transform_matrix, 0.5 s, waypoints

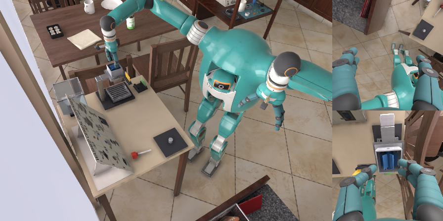R 412 -514 275, 0 -1 -100, -33 -95 1, 47, tips 0 -33 146, 12 31 147, -12 31 147. L 392 283 483, 0 0 -100, 6 -100 0, 126, tips 0 75 145, 12 -74 147, -12 -74 147. Base. Camera 1039 362 1167, -49 -39 -78, -66 75 4
right matrix: 0.945 -0.327 -0.001 0.412 -0.327 -0.945 -0.009 -0.514 0.002 0.009 -1.000 0.275; gripper: 0.047; thumb: 0.000 -0.033 0.146; index: 0.012 0.031 0.147; middle: -0.012 0.031 0.147
left matrix: 0.998 0.059 0.002 0.392 0.059 -0.998 0.000 0.283 0.002 0.000 -1.000 0.483; gripper: 0.126; thumb: 0.000 0.075 0.145; index: 0.012 -0.074 0.147; middle: -0.012 -0.074 0.147
base: 0.000 0.000 0.000

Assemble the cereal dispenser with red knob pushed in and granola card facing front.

right matrix: 0.934 -0.358 0.018 0.465 -0.358 -0.933 0.033 -0.430 0.004 -0.037 -0.999 0.276; gripper: 0.049; thumb: 0.000 -0.034 0.146; index: 0.012 0.032 0.147; middle: -0.012 0.032 0.146
left matrix: 0.998 0.059 0.002 0.392 0.059 -0.998 0.000 0.283 0.002 0.000 -1.000 0.482
